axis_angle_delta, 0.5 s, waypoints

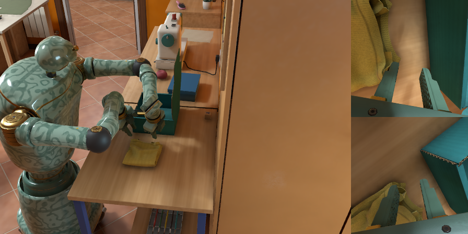R 433 102 61, 22 31 -93, 21 91 36, 33. L 554 108 62, -1 34 -94, 29 90 33, 33. Base. Camera 904 -1088 1026, -17 80 -58, 98 21 0

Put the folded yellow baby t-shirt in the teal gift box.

right position: -1.9 -3.0 1.5; rotation: 0.07 0.27 -0.96 21.2; gripper: 3.6
left position: 0.1 -3.0 1.5; rotation: -0.47 0.12 0.87 5.8; gripper: 3.6
base: 0.0 0.0 0.0
